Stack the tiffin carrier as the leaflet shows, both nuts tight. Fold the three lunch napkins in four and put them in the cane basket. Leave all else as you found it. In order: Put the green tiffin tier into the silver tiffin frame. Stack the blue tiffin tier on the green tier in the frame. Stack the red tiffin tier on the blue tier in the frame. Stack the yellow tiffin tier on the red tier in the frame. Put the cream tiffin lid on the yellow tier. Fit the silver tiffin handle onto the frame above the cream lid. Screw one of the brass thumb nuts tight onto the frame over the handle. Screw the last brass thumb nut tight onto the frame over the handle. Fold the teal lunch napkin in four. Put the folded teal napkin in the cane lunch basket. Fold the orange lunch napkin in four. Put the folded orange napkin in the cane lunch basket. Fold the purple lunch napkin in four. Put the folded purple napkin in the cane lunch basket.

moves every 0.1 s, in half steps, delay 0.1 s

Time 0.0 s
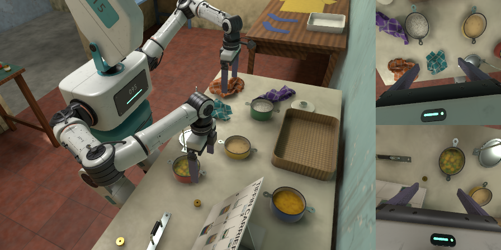C542 R500680398500600500542500591128e439623355 L534665502500600500458500409128e491598564

hold
L504502499500502500500
L513506500500504500500
L527514503500508500500
L541522503500514500500
L554526503500518500500
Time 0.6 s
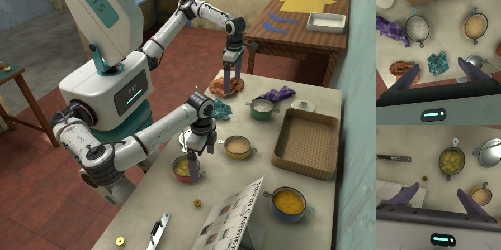C542 R500680398500600500542500591128e439623355 L540668502500600500452500412128e493599561

L564530504500522500500
L570534504501524498500
L572536505501524498500
L571536502501524498500
L571538502499522497500
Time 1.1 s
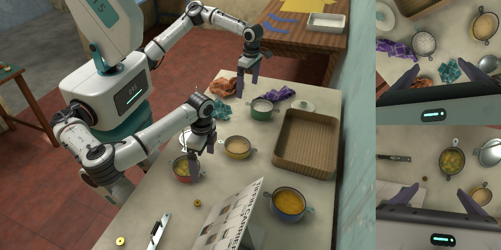C542 R500680397500600500542500591128e439623355 L559677504499600500434500425128e502604552

L566542503499520497500
L558548502501518498500
L548550501501516498500
L535546501501512498500
L525538502499506497500
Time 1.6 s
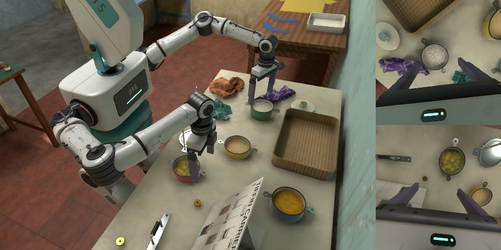C542 R500680397500600500542500591128e439623355 L574691504500600500422500438128e510612543

L515526501498504499500
L508514501500502500500
hold
hold
L500502500
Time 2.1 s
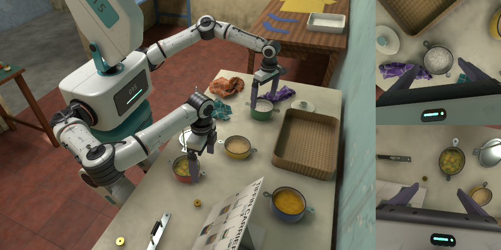C542 R500680397500600500542500591128e439623355 L575694504500600500421500439128e511615542

L500508500
L500514500
L500526500
L500538500
L499542502
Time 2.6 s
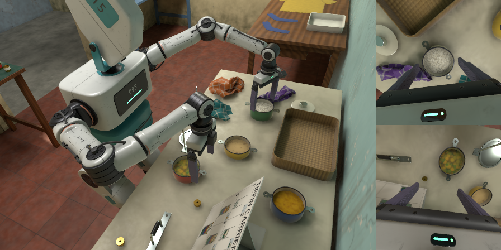C542 R500680397500600500542500591128e439623355 L576700504500600500421500439128e512617541

L499540502
L500530500e502504494
L500518500e501496492
L501506498
hold
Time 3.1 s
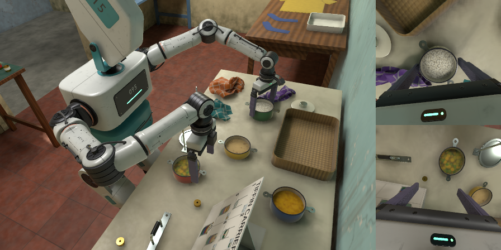C542 R500680397500600500542500591128e439623355 L575707505500600500421500438128e513618540

hold
L500500500500500500470
hold
hold
hold
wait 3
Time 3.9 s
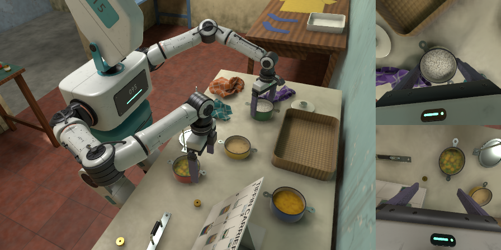C542 R500680397500600500542500591128e439623355 L575707504500600500421500438112e513618540

hold
L500492500
L500482500
L500466500
L500452500
L497438497500502500500
L491432495500506500500
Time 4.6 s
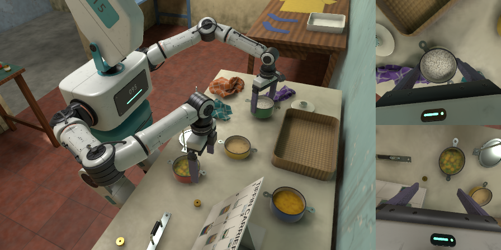C542 R500680398500600500542500591128e439623355 L575699505500600500421500439112e511614541

L480432489500510500500
L467436485500516500500
L456438479500522500500
L447440474500526500500
L446440473500528500500
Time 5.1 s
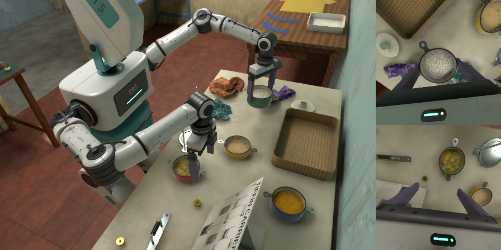C542 R500680398500600500542500591128e439623355 L567681500500600500413500451112e506605545

L444440473500528500500
L442438472499528502500
L442436472499530502500
L444438473500530500500
L444440473500528500500
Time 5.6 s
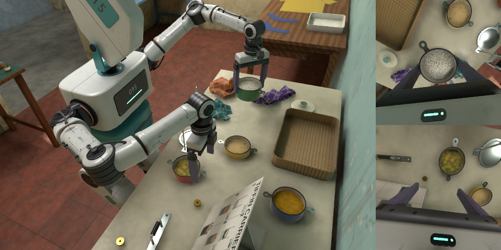C542 R500680397500600500542500591128e439623355 L551664493501600500403500477112e500597549

L444440473499528502500
L444442473499528502500
L444446473502528501500
L444452473502528501500
L446462473500530500500
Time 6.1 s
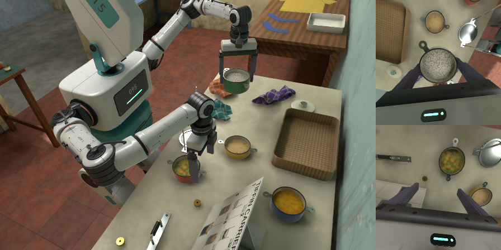C542 R500680398500600500542500591128e439623355 L536649485500600500400500505112e495590547

L446474473498532499500
L445484475499530502500
L446490473499530502500
L447494474500530500500
L447494476500530500500
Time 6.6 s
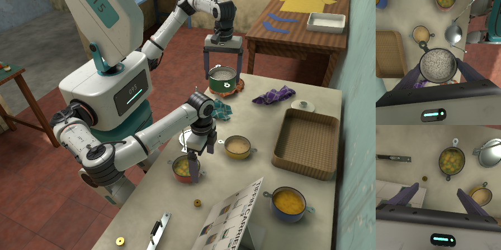C542 R500680397500600500542500591128e439623355 L521644478500600500406500534112e492587547

L447492476500530500500
L447492474500530500500
L446494473499530502500
L446494473499530502500
L447494476500530500500
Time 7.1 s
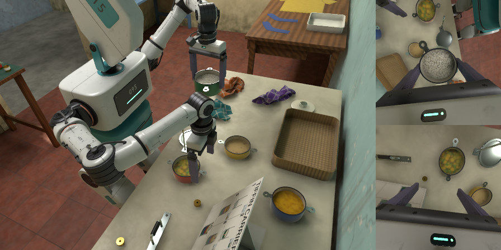C542 R500680397500600500542500591128e439623355 L506643471500600500420500560112e491585543

L450498479500528500500
L457508484499522502500
L465518486499514502500e509506491
L471530492500508500500e519516494
L478538497500504500500e524522497
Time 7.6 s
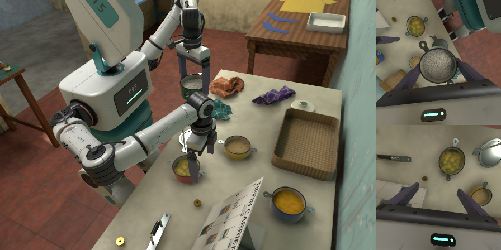C542 R500680398500600500542500591128e439623355 L494645466500600500434500575112e492585540

L482538498e519518500
L485534499
L489524501
L494514500
L498506499
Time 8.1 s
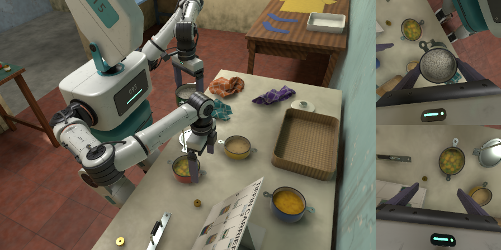C542 R500680397500600500542500591128e439623355 L489655465500600500435500576112e495588540

hold
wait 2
L500498500
L500502500
L498506499
L498508499
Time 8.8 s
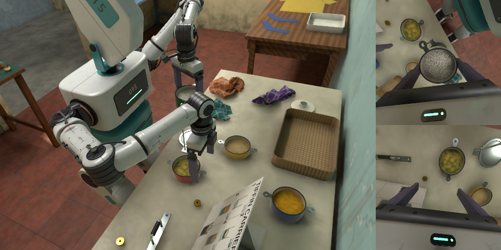C542 R500680397500600500542500591128e439623355 L489656465500600500435500576112e496588540

L500510500
L499510502
L499510502
L500508500
L500506500
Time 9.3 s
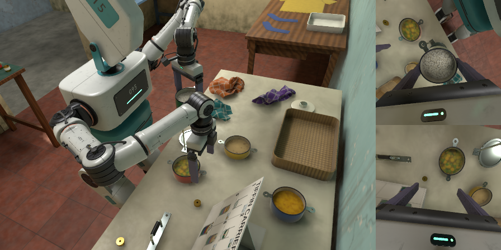C542 R500680398500600500542500591128e439623355 L489659465500600500435500576112e496589540

hold
L500500500
hold
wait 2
L498504499
L498512499
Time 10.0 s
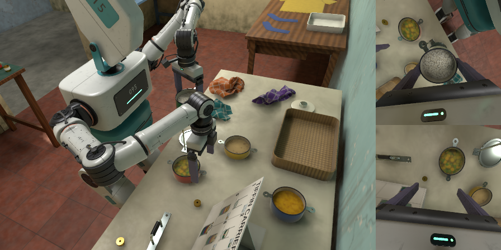C542 R500680397500600500542500591128e439623355 L489660465500600500435500576112e496589540

L500526500
L500538500
L500544500
L500548500
L500550500
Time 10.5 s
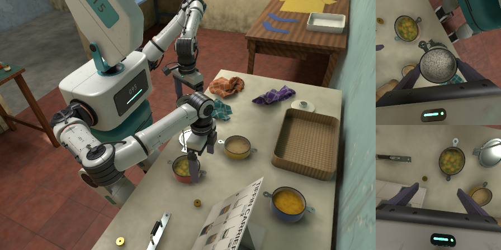C542 R500680397500600500542500591128e439623355 L489670465500600500435500576112e499591539

L500550500
L499550502e518520491
L499550502
L500550500
L500550500e517522487
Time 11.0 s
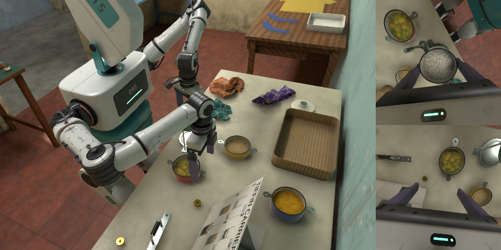C542 R500680398500600500542500591128e439623355 L489685465500600500435500576112e503596535

L500550500e521532486
L500550500e525538489
L500546500e523538489
L500542500e520536492
L500534500e515530492
